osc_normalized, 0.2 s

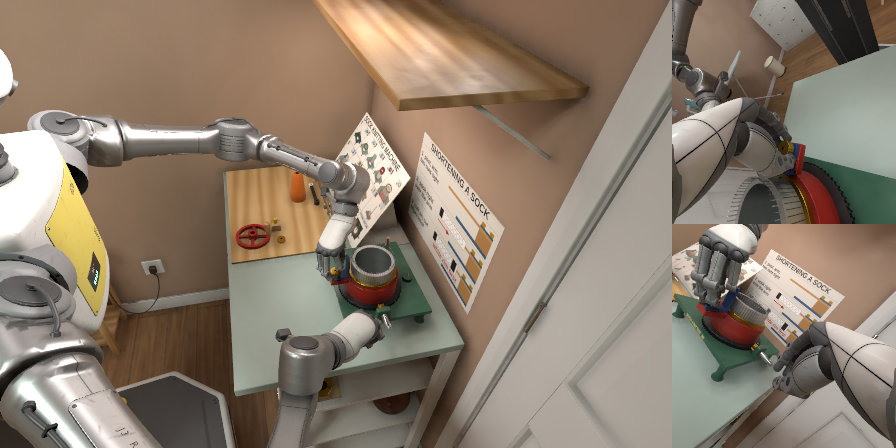R 607 -229 137, 39 16 -91, 84 34 42, 7, tips 17 39 135, 26 62 136, 7 62 135, -10 43 72. L 623 -23 143, 15 -20 -97, 81 58 1, 19, tips 16 -37 133, 25 -73 135, 7 -72 134, -11 -45 62. Base. Camera 345 -651 898, 30 69 -66, 93 -37 4

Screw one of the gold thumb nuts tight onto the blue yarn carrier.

[0.002, -0.003, -0.002, 0.000, 0.000, 0.000, 0.88, 0.000, 0.000, 0.000, 0.000, 0.000, 0.000, 0.000, 0.000, 0.000, 0.000, 0.000, 0.000, -0.002, -0.004, 0.002, -0.012, -0.002, -0.091, 0.90, -0.001, 0.047, 0.013, 0.002, -0.048, 0.007, -0.002, -0.027, 0.008, 0.000, 0.007, 0.015, 0.001, 0.001, 0.001]
